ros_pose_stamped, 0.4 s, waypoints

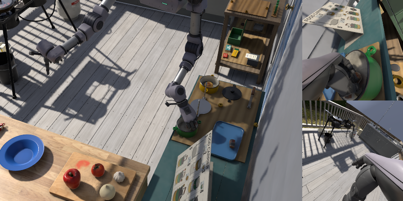R 576 -419 260, 13 -3 -99, -84 -53 -9, 96, tips 15 -12 123, 26 105 124, 5 106 125, -16 106 122, -40 102 103. L 359 407 34, -24 20 -95, -63 -78 0, 24, tips 15 -27 124, 22 -67 125, 5 -66 125, -12 -41 59, -28 -39 53. Base. Camera 1545 869 1500, -60 -37 -71, -53 85 1
right_pose: {position: {x: 0.5764, y: -0.4193, z: 0.2601}, orientation: {x: -0.872, y: 0.485, z: -0.063, w: 0.017}}
right_gripper: {position: 0.0960}
right_thumb: {thumb_x: 0.0150, thumb_y: -0.0120, thumb_z: 0.1231}
right_index: {index_x: 0.0259, index_y: 0.1054, index_z: 0.1244}
right_middle: {middle_x: 0.0050, middle_y: 0.1063, middle_z: 0.1253}
right_ring: {ring_x: -0.0161, ring_y: 0.1062, ring_z: 0.1217}
right_little: {little_x: -0.0397, little_y: 0.1020, little_z: 0.1032}
left_pose: {position: {x: 0.3593, y: 0.4066, z: 0.0343}, orientation: {x: -0.931, y: 0.330, z: 0.149, w: 0.053}}
left_gripper: {position: 0.0240}
left_thumb: {thumb_x: 0.0149, thumb_y: -0.0274, thumb_z: 0.1243}
left_index: {index_x: 0.0223, index_y: -0.0669, index_z: 0.1250}
left_middle: {middle_x: 0.0050, middle_y: -0.0659, middle_z: 0.1253}
left_ring: {ring_x: -0.0116, ring_y: -0.0414, ring_z: 0.0588}
left_little: {little_x: -0.0275, little_y: -0.0394, little_z: 0.0533}
base: {forward: 0.0000, left: 0.0000, turn_left: 0.000}

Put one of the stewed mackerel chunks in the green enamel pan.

right_pose: {position: {x: 0.5764, y: -0.4195, z: 0.2604}, orientation: {x: -0.872, y: 0.485, z: -0.063, w: 0.017}}
left_pose: {position: {x: 0.3589, y: 0.4066, z: 0.0337}, orientation: {x: -0.931, y: 0.330, z: 0.145, w: 0.052}}
left_gripper: {position: 0.0276}
left_thumb: {thumb_x: 0.0150, thumb_y: -0.0253, thumb_z: 0.1246}
left_index: {index_x: 0.0223, index_y: -0.0683, index_z: 0.1253}
left_middle: {middle_x: 0.0050, middle_y: -0.0669, middle_z: 0.1253}
left_ring: {ring_x: -0.0114, ring_y: -0.0414, ring_z: 0.0596}
left_little: {little_x: -0.0271, little_y: -0.0386, little_z: 0.0541}
base: {forward: -0.0002, left: 0.0004, turn_left: 0.000}
